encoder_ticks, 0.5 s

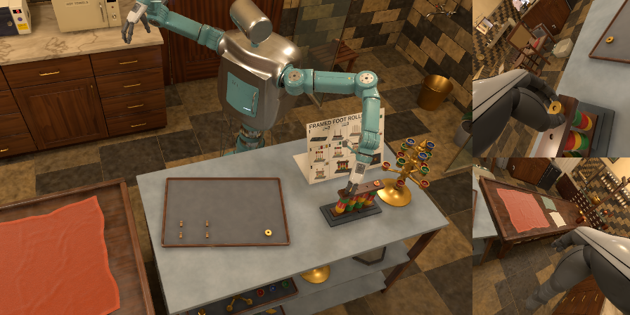R joints 122 58 -54 93 84 -115 31, 445 -363 1315, 0 0 -100, 100 0 0, 96, tips 15 -12 123, 21 106 124, 4 106 125. L joints 74 124 -83 95 107 -38 -8, 265 693 993, 0 1 -100, -91 -41 0, 22, tips 16 -28 124, 24 -65 125, 6 -64 125. Torso joints 292. Base. Camera 1384 905 2281, -54 -39 -75, -64 76 7
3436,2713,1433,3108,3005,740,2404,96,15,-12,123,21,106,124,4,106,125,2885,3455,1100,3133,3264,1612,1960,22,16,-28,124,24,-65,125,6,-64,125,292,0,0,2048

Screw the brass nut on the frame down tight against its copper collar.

3436,2713,1432,3108,3005,740,2404,96,15,-12,123,21,106,124,4,106,125,3100,3264,1046,2743,3517,1141,1135,5,14,-35,123,24,-62,124,6,-61,124,292,0,0,2048
